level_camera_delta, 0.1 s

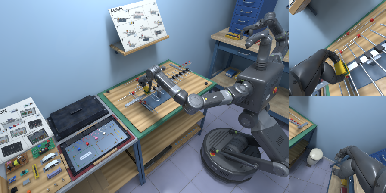R 812 614 1391, -6 99 9, -54 -10 83, 28, tips 15 25 124, 24 68 125, 7 68 125, -10 40 66, -21 39 60. L -32 756 963, 0 100 0, 62 0 -78, 44, tips 15 -16 124, 24 -75 126, 6 -75 125, -10 -42 56, -22 -42 51. Base. Camera 1739, -4 66 75, 100 6 0

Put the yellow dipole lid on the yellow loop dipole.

R500500500500500500499t500500499i500500500m500500500r500500500l500500501 L499504499500500500485t501491499i500505499m500503499r500500500l500500500 B500500500
